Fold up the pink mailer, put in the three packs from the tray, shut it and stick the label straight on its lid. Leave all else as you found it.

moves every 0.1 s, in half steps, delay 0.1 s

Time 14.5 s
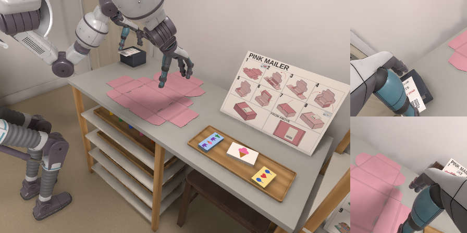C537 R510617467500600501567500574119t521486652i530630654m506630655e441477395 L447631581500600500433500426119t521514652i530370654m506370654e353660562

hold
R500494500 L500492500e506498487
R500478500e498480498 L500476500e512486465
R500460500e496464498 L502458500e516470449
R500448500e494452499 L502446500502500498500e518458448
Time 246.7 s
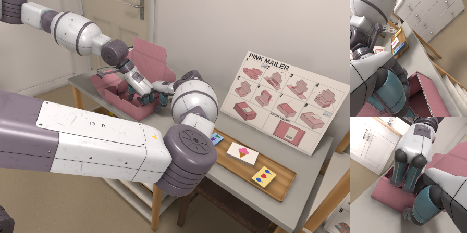C537 R491652467477595519427470561009t520541652i530569654m506571654e515594333 L483649458518596521417503556043t522528646i527468612m507461597e348568492

R504502502 L496540504m500498497
Rm500501500 Lm500498497
Lm500498497
Li501496506m500498497
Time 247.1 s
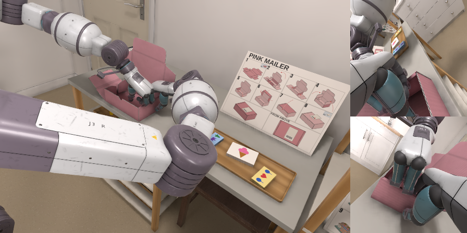C537 R491651466477595520427470561010t520540652i530570654m506572654e515594333 L483649458518596521417503556044t522528646i527469610m507458593e348568492

Li501498504m500498497
Lm500498497
Lm500498497
hold
Lm500499498
Li500498503
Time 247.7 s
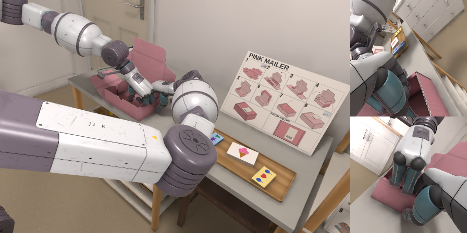C537 R491651467477595520427470561011t520540652i530571654m506572654e515594333 L483649458518596522417503556046t522528646i527470609m507454586e348568492

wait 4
Rt500501500 Li500498503
R502504504
hold
R502504504 L493532505
hold
Rt500501500 Li500499502
L493530505
L491516505
Rt500502499 L491500505i500498504
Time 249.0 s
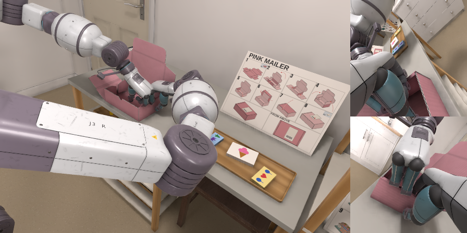C537 R491652467477595520427470561010t520541652i530570654m506572654e515594333 L483650458518596522417503556045t522528646i527472605m507454586e348568492

L493484505
L496470504e491478505
L498460502e493472505
L498462500e496478504
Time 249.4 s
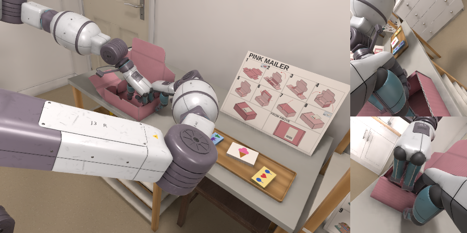C537 R491652467477595519427470561010t520542652i530571654m506572654e515594334 L482647459518596523417502556046t522528646i527470608m507454586e346566493

L498478500e496488502
hold
Ri500500499
Rt501501500m500500499
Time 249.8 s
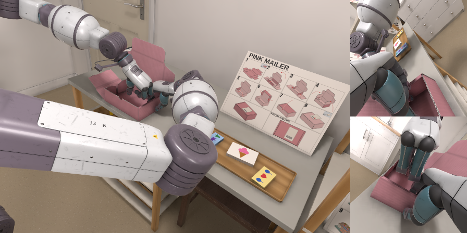C537 R491652467477595519427470561010t520542652i530571654m506572654e515594333 L481642459518596523417502556046t522528646i527470609m507454586e346563493

hold
Rt501500500i500501500m500501500 L496498500
R500500498t500495500i501507500m500508500 L477488508
Rt501489501i500514501m500512501 L456476517
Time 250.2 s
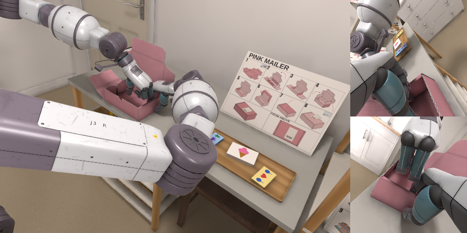C537 R491652467477595519427470561010t521542652i530572653m506573653e515594333 L481642459518596523417502556046t522528646i527470609m507454586e346563493

R500502498t501488501i500513501m500512501 L443468524
Rt500492501 L443470520e443480508
R498502500498500496500 L464482512e461482506
R498500502495498491500t500499500i500501500 L487494505
